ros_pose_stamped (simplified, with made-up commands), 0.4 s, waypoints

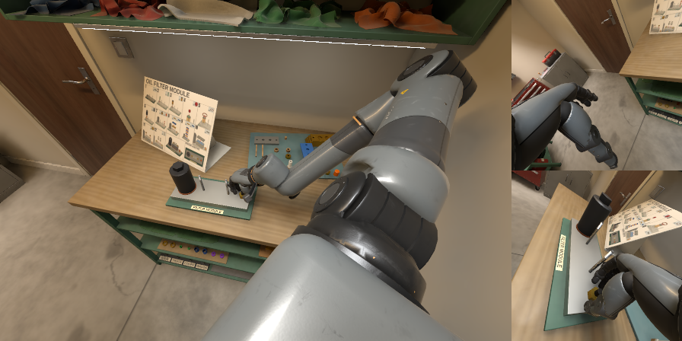R 408 -323 51, 1 0 -100, 100 0 1, 35, tips 18 21 124, 26 72 125, 6 72 125, -13 40 66. L 541 273 255, 0 0 -100, -100 0 0, 96, tips 17 13 122, 29 -106 123, 6 -107 125, -18 -107 121. Base. Head -48 48. Camera 101 -57 623, 45 -50 -74, -74 -67 0
right_pose: {position: {x: 0.4080, y: -0.3229, z: 0.0508}, orientation: {x: 0.707, y: 0.708, z: 0.003, w: 0.003}}
right_gripper: {position: 0.0349}
right_thumb: {thumb_x: 0.0184, thumb_y: 0.0207, thumb_z: 0.1241}
right_index: {index_x: 0.0258, index_y: 0.0723, index_z: 0.1246}
right_middle: {middle_x: 0.0056, middle_y: 0.0719, middle_z: 0.1248}
right_ring: {ring_x: -0.0131, ring_y: 0.0401, ring_z: 0.0663}
left_pose: {position: {x: 0.5406, y: 0.2730, z: 0.2550}, orientation: {x: 0.707, y: -0.707, z: 0.001, w: 0.001}}
left_gripper: {position: 0.0960}
left_thumb: {thumb_x: 0.0169, thumb_y: 0.0127, thumb_z: 0.1219}
left_index: {index_x: 0.0291, index_y: -0.1060, index_z: 0.1235}
left_middle: {middle_x: 0.0056, middle_y: -0.1069, middle_z: 0.1246}
left_ring: {ring_x: -0.0180, ring_y: -0.1070, ring_z: 0.1210}
base: {forward: 0.0000, left: 0.0000, turn_left: 0.000}
head: {pan: -0.839, tilt: 0.839}

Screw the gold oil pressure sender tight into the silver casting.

right_pose: {position: {x: 0.4066, y: -0.3250, z: 0.0460}, orientation: {x: 0.693, y: 0.721, z: 0.004, w: 0.002}}
right_gripper: {position: 0.0352}
right_thumb: {thumb_x: 0.0150, thumb_y: 0.0202, thumb_z: 0.1239}
right_index: {index_x: 0.0259, index_y: 0.0705, index_z: 0.1246}
right_middle: {middle_x: 0.0056, middle_y: 0.0703, middle_z: 0.1247}
right_ring: {ring_x: -0.0131, ring_y: 0.0401, ring_z: 0.0664}
left_pose: {position: {x: 0.5426, y: 0.2718, z: 0.2545}, orientation: {x: 0.707, y: -0.707, z: 0.000, w: 0.000}}
